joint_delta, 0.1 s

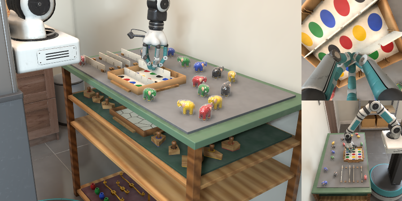R joints -4 36 108 2 41 3, 540 41 68, -10 1 -99, 99 0 -10, 12, tips 0 -11 146, 8 -2 149, 8 13 146, -9 13 146, -9 -2 148. Torso joints 679. Base. Camera -309 -1164 522, 53 76 -38, 82 -57 0

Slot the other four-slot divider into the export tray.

R504506497510499488488t500504499i494504496m498496498r502496498l506504496
